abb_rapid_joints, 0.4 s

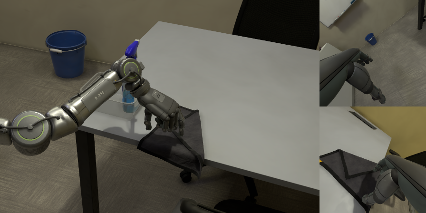R joints 36 71 53 27 -84 60, 576 -929 799, 9 -1 -100, 5 -100 2, 61, tips 18 2 148, 18 110 149, 8 52 89, -12 48 79, -25 46 71. L joints 43 19 103 16 -107 15, 729 265 759, 0 0 -100, -100 0 0, 114, tips 18 13 147, 25 -124 148, 5 -124 149, -15 -125 145, -33 -123 122. Torso joints 487. Camera -574 -1288 1694, 79 26 -56, 33 -94 2
T_ROB_R: MoveAbsJ [35.6,70.9,52.8,26.7,-84.2,59.5], vmax, fine, tool0;
T_ROB_R: g_MoveTo 61.1;
T_ROB_R: Set_thumb [17.6,2.1,147.8];
T_ROB_R: Set_index [17.5,109.8,149.4];
T_ROB_R: Set_middle [7.7,52.1,88.5];
T_ROB_R: Set_ring [-11.7,47.6,78.9];
T_ROB_R: Set_little [-25.1,46.2,70.8];
T_ROB_L: MoveAbsJ [43.3,18.5,102.5,15.7,-106.9,15.1], vmax, fine, tool0;
T_ROB_L: g_MoveTo 114.2;
T_ROB_L: Set_thumb [17.9,12.6,147.0];
T_ROB_L: Set_index [25.1,-124.1,148.4];
T_ROB_L: Set_middle [4.8,-124.5,149.1];
T_ROB_L: Set_ring [-14.9,-125.3,144.6];
T_ROB_L: Set_little [-33.4,-123.0,122.4];
Set_torso [486.7];

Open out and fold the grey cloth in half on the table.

T_ROB_R: MoveAbsJ [33.9,68.7,52.3,24.1,-83.2,65.3], vmax, fine, tool0;
T_ROB_R: g_MoveTo 61.3;
T_ROB_R: Set_thumb [17.6,1.9,147.7];
T_ROB_R: Set_index [17.5,110.0,149.4];
T_ROB_R: Set_middle [7.7,52.1,88.6];
T_ROB_R: Set_ring [-11.7,47.7,78.9];
T_ROB_R: Set_little [-24.7,46.1,70.8];
